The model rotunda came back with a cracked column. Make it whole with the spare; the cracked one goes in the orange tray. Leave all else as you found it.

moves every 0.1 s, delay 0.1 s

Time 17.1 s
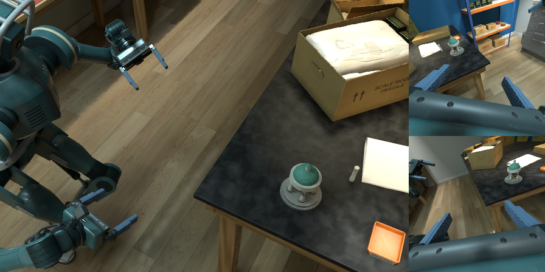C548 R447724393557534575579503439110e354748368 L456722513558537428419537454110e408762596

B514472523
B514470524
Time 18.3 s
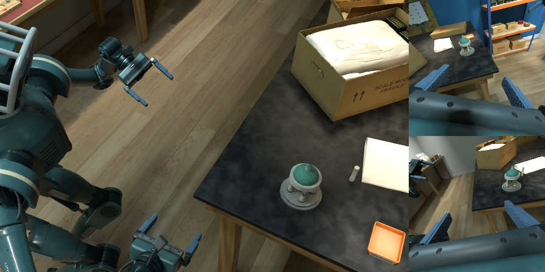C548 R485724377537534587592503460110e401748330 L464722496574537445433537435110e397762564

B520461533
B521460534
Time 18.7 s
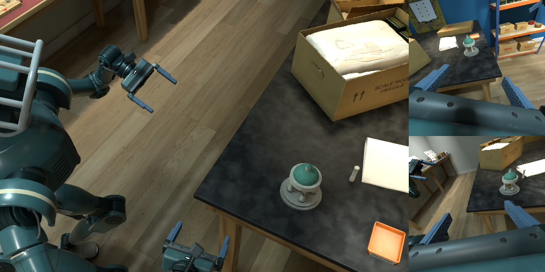C548 R502724373528534590595503470110e422748318 L469722490580537452440536429110e395762551

B520460534
B520460534
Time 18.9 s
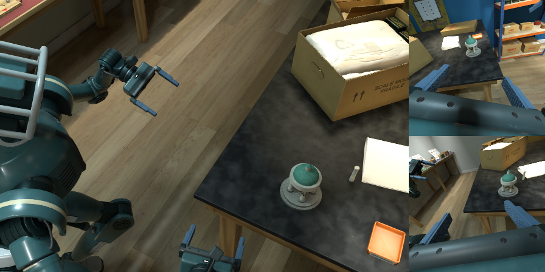C548 R510724372523534591597503475110e433748313 L471722487582537457444537426110e395762544

B521460533
B520460533
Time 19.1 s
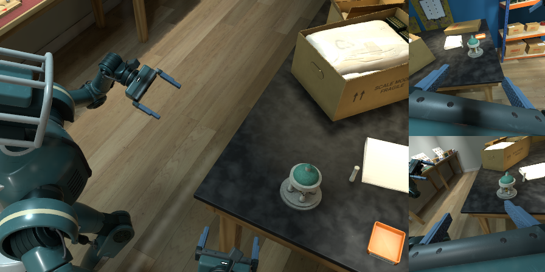C548 R518724371518534592598503480110e445748308 L474722484584537461448536423110e394762537

B520460533
B520461533
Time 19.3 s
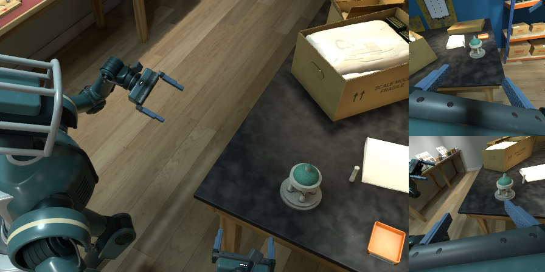C548 R527724371514534593599503484110e457748304 L477722481586537465452537420110e395762530

B520462532
B519462532
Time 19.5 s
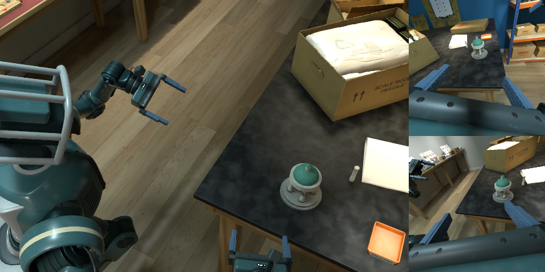C548 R535724371509534594599503489110e468748301 L480722478588537469456537418110e395762524

B518462532
B518464531
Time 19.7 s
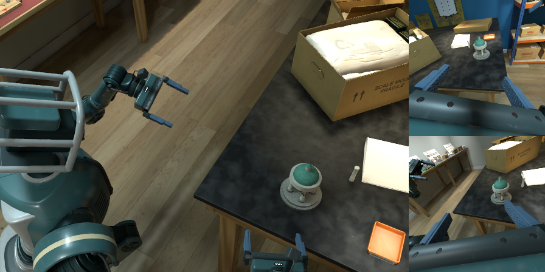C548 R543724371505534594600503494110e480748298 L482722476589537474460536416110e396762517

B518465529
B517466529
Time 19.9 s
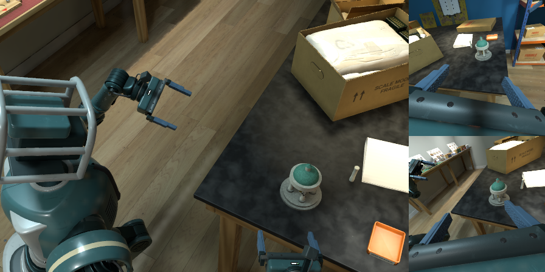C548 R550724372500534594600503499110e491748296 L485722474590537478464537414110e397762511

B516467528
B516468527
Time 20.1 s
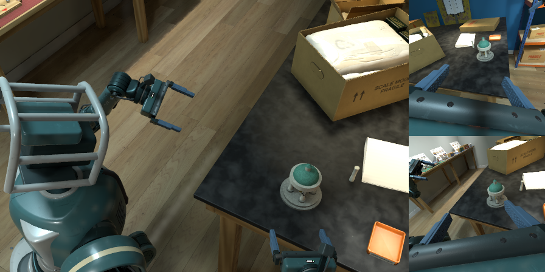C548 R558724373496534594600503503110e501748295 L488722472591537482468537413110e398762505

B516469526
B515470525
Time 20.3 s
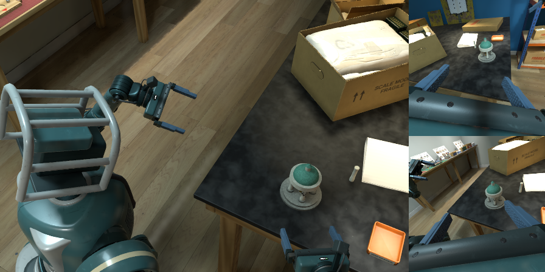C548 R564724375492534594600503507110e511748294 L490722471592537485471537412110e399762500

B514472523
B513473522
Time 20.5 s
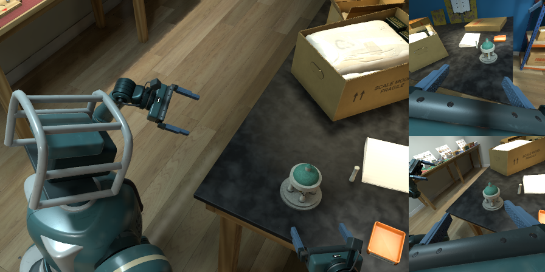C548 R570724376489534594599503511110e521748294 L493722469592537489474537410110e401762495

B512475521
B511477519
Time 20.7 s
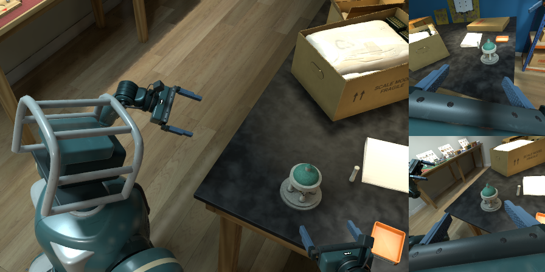C548 R575724377486534593599503514110e529748293 L495722468592537492477536410110e402762491

B511478518
B510480517
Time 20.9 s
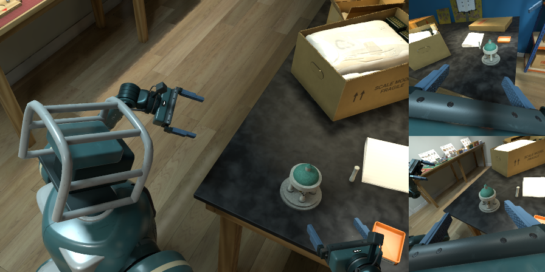C548 R580724379483534593599503517110e536748294 L497722467593537495480537409110e404762487

B509482515
B508484513
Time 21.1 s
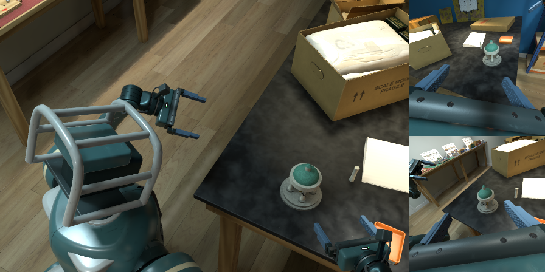C548 R584724380481534592598503519110e542748294 L499722467593537497482537409110e405762484

B507485512
B506487511
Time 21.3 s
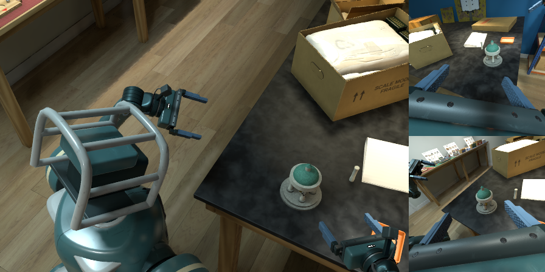C548 R587724381479534592598503521110e547748294 L500722466593537499484537408110e406762481

B505490509
B504492507
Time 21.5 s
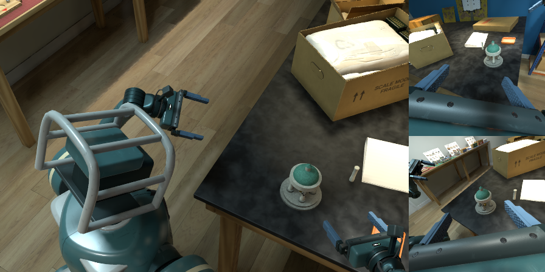C548 R589724382478534592597503523110e551748294 L501722465593537500485537408110e407762479

B503494505
B502495503
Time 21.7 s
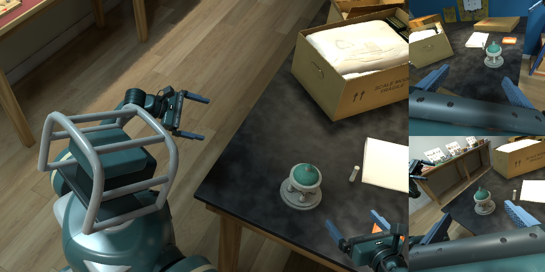C548 R591724383477534591597503524110e554748295 L502722465593537501486536408110e408762478

B501498502
hold
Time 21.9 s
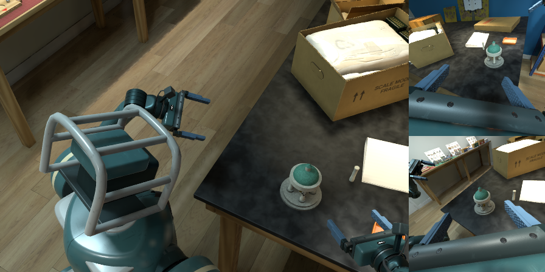C548 R592724383476534591597503524110e555748295 L502722465593537501487537408110e408762477

hold
hold
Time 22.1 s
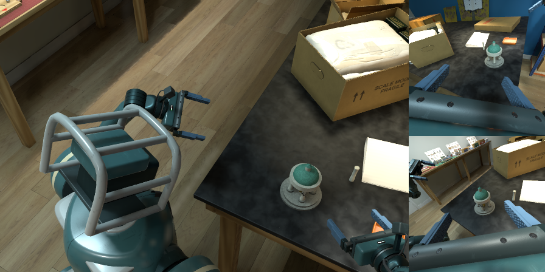C548 R591724383476534591597503524110e556748295 L502722465593537501487536408110e408762477

hold
R498503502499501500460 L509504498499500501500
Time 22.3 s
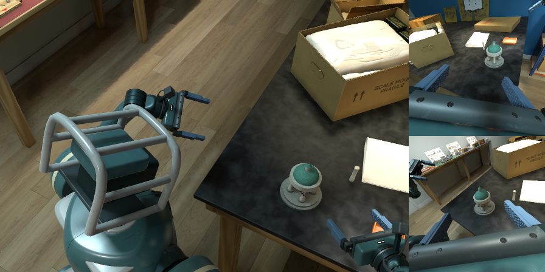C548 R591724383476534591597503524110e556748295 L502722465593537501487537408110e408762477

R497506504498502500460 L519508495497499502500
R495510507497503499460 L530513489495499504500
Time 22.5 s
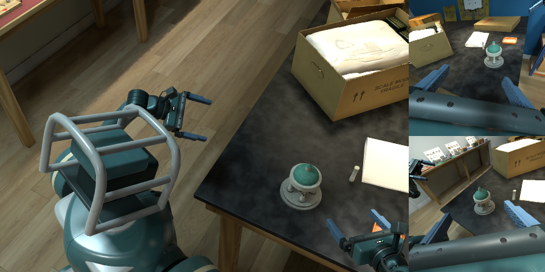C548 R591725384477535591597503523104e555748295 L505723465592538501487535407110e409762477

R493513509496504499460 L538517484493498505500
R491517511494505499460 L544520482492498506500
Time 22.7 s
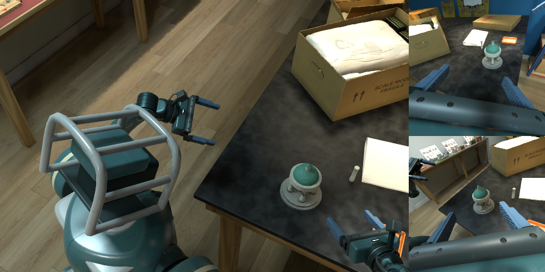C548 R590727385480537591598503521086e555748294 L512726462591541500486531406110e415762478

R490519513493506499460 L546521482491498506500
R488521515493506499460 L546522482491498506500e546507487
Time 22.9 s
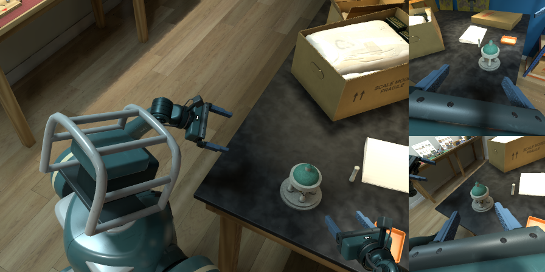C548 R588731388484542590599503516068e554749293 L522731458589546499486524404110e425762478

R488522515493507499500 L547522482492498506500e545506484
R488523514493507499500 L547521482492499506500e542503483
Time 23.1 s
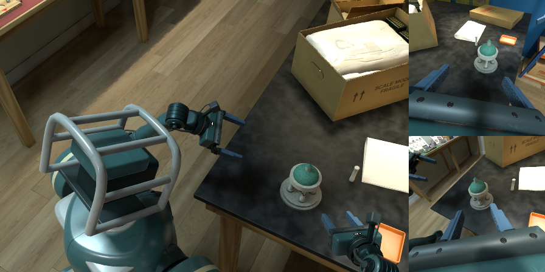C548 R585736391488546588599503512050e553749292 L532735454587549497487517402110e435764475

R488522514493507498500 L547521482492498506500e539501482
R488521515493507498500 L547522483491498506500e537499480
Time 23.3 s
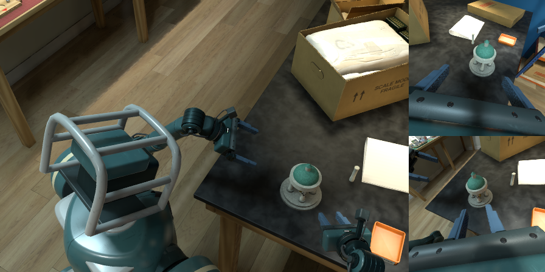C548 R582741394494551586600503506033e553749291 L542740450584553495487511401110e444764472

R489520514493506499500 L546523484492498506500e534499480
R490518512494505499500 L544524487494499504500e528499481
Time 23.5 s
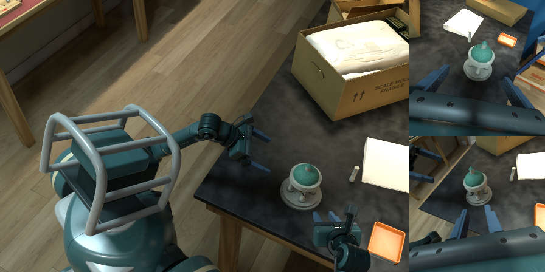C548 R580745398499556583600501501033e553749291 L552744446582557493488504401110e452764467

R492515509495505499500 L541525491497499502500
R494511506496504499500 L532521495
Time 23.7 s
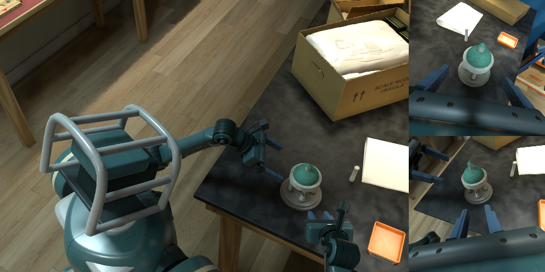C548 R578749400502559580600501497033e553750293 L561750443580559491489500401110e459764463

R496507505 L522516497
R498503503499501500500 L511508499
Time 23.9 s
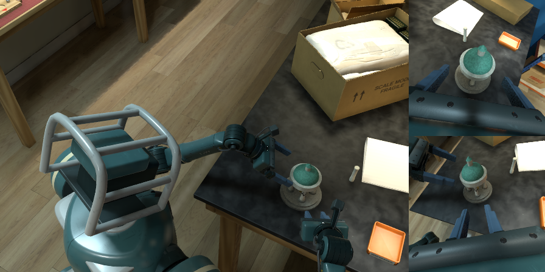C548 R577751401505562579600500494033e554750293 L568754442580559491489500401110e462763460

hold
L500500501
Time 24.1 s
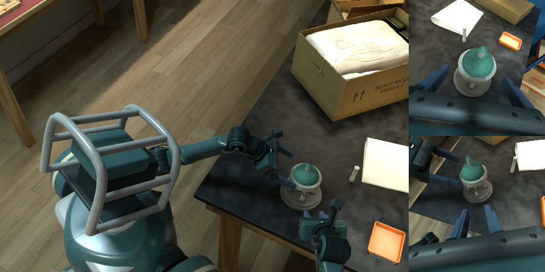C548 R577752402505562578600500494033e554750294 L569755442580559491489500401110e463763459

hold
hold
hold
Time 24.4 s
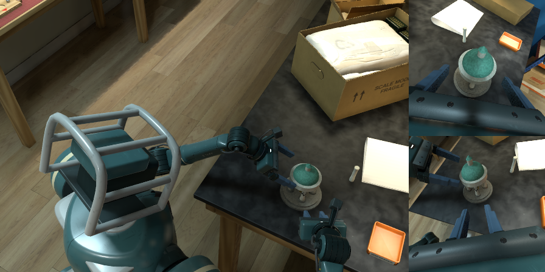C548 R577752402505562578600500494033e554750294 L569755442580559491489500401110e463763459

L509506499
L518512497499501501500
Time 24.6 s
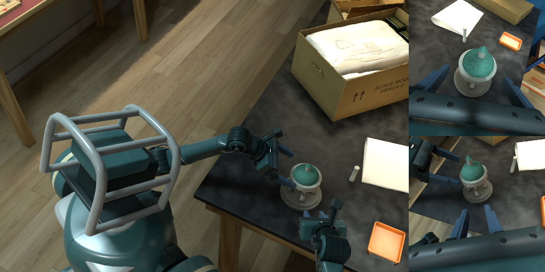C548 R576752402505562578600500494033e554750294 L570755442580559492489500401110e463763459

L525517496
L527518497
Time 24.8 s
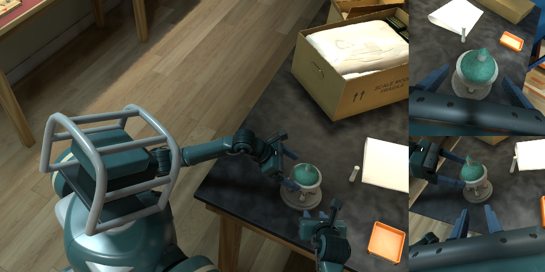C548 R577752402505562578600500494033e554750294 L574759441580560490488499401110e465763458

L523517498
L516512498500500499460
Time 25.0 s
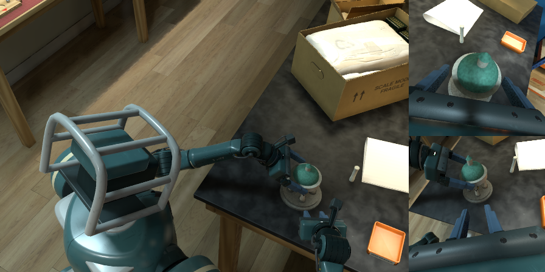C548 R577752402505562578600500494033e554750294 L580763440579560490488499401110e468762455

L508505499500500499460
L503500500500500500460
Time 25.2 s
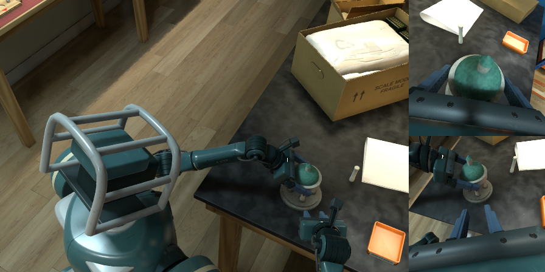C548 R577752402505562578600500494033e554750294 L583765440580559490488499401101e470761454

L501499500500500500460
L500499500500500500490
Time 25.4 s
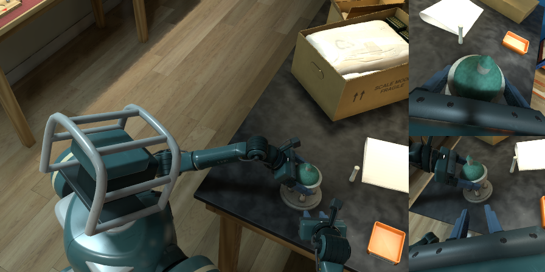C548 R577752402505562578600500494033e554750294 L583765440580560490488499401098e471761453

L499499500500500500490
L500499500500500500490
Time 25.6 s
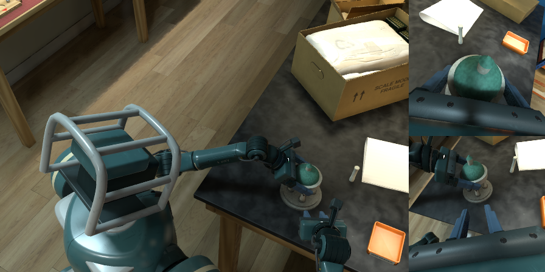C548 R577752402505562578600500494033e554750294 L583765440580560490488499401098e471761453

hold
hold
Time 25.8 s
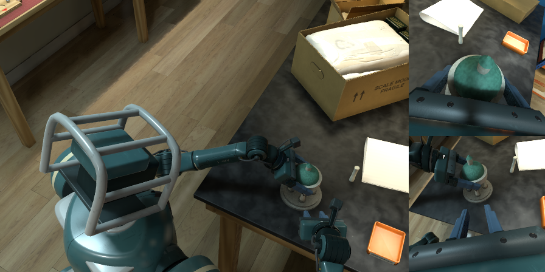C548 R577752402505562578600500494033e554750294 L583765440580560490488499401098e471761453

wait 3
L499499500
hold
hold
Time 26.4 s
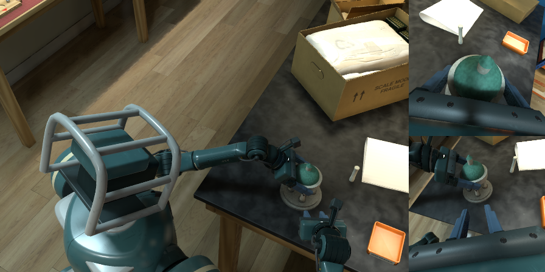C548 R577752402505562578600500494033e554750294 L583765440580560490488499401098e471761453

hold
L500493500
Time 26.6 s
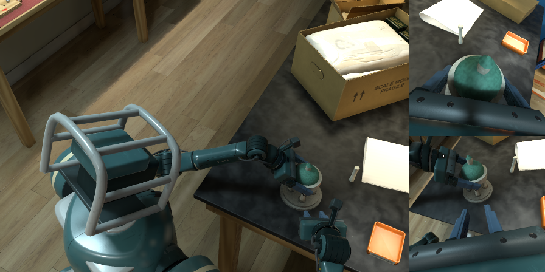C548 R577752402505562578600500494033e554750294 L583765440580560490488499401098e471761453

L500484500
L498474502
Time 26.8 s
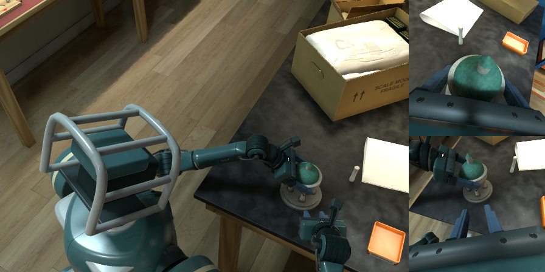C548 R577752402505562578600500494033e554750294 L583763440580560490488499401098e471761454

R500500501 L495469507
R500502507 L488472520e497492512
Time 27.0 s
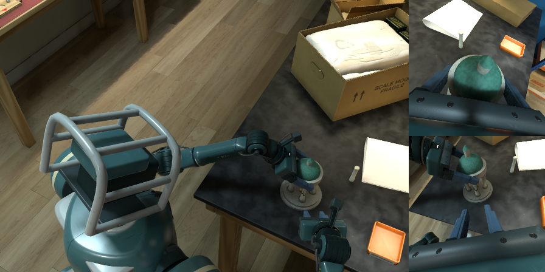C548 R577752402505562578600500494033e554750294 L583757441580560490488499401098e472758455

R501504516 L481481533
R501507527 L476489543
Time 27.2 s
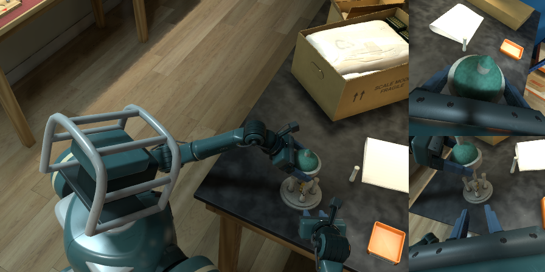C548 R577752404505562578600500494033e554751295 L580752446580560490488499401098e472756457

R502510536 L473492547
R502514539 L472493547
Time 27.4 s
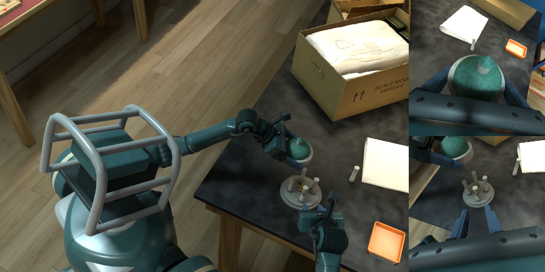C548 R577754410505562578600500494033e556753301 L574749456580560490488499401098e468756462

R502517536 L474494544500501500500
R501515527 L480495534
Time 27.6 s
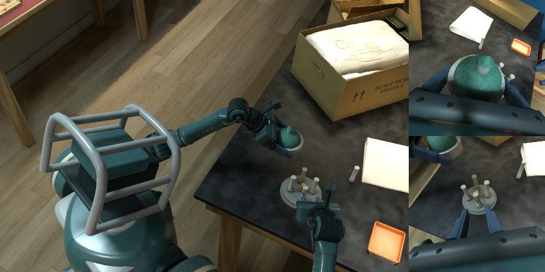C548 R578757419505562578600500494033e557756309 L568748466580560490488499401098e462756467

R501512517 L486496524e490500507
R501506508 L493497512e496501502
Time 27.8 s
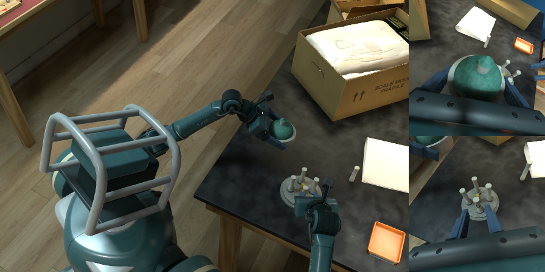C548 R578761424505562578600500494033e557758315 L565747472580560489487499401098e458755471

hold
R500500500
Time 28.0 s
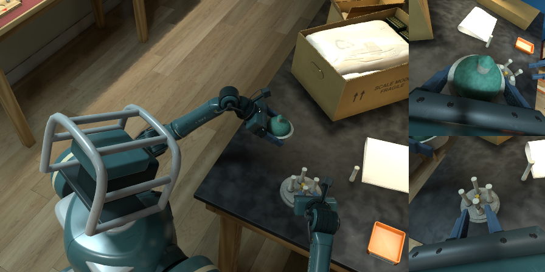C548 R578762426505562578600500494033e557759317 L563747474580560489487499401098e457755471

hold
L500500500
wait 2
L500501500
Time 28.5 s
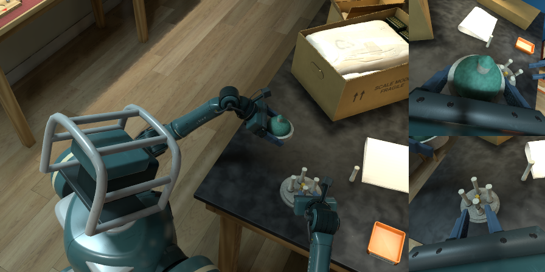C548 R578762425505562578600500494033e557759317 L564747474579560489487499401098e457755471

hold
hold
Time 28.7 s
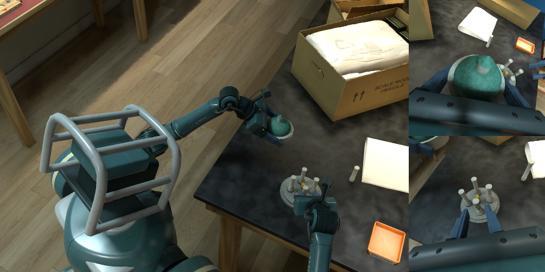C548 R578762425505562578600500494033e557759317 L564747474579560489487499401098e457755471

hold
R500505506
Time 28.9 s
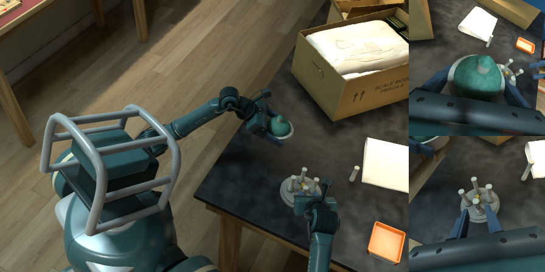C548 R578762425505562578600500494033e557759317 L564747475579560489487499401098e457755471

R501511513
R501515519499500501500
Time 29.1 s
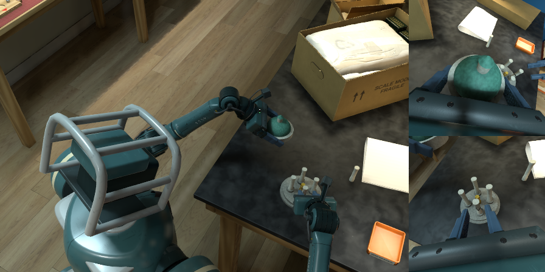C548 R578763427505562578600500494033e557759317 L564747474579560489487499401098e457755471

R501516521
R501515518
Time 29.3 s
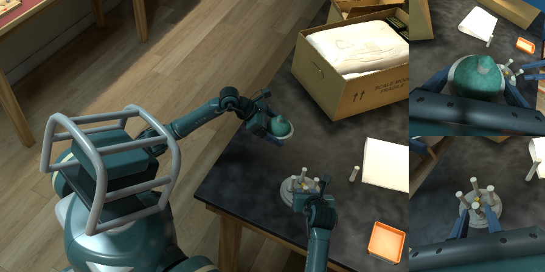C548 R578766432504563578600501494033e556760321 L564747475579560489487499401098e457755471

R501510513500500500475
R500504507
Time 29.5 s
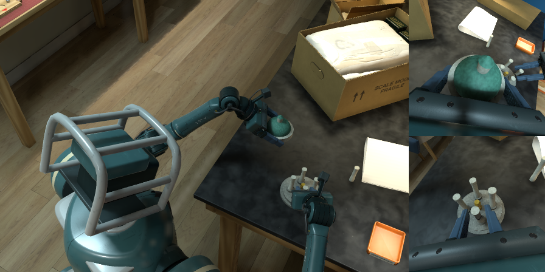C548 R579770435504563578600501494032e556761325 L564747475579560489487499401098e457755471

hold
hold
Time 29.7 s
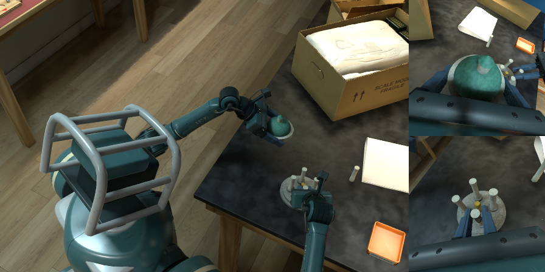C548 R579770436504563578600501494016e556762326 L564747475579560489487499401098e457755471

hold
R500494500
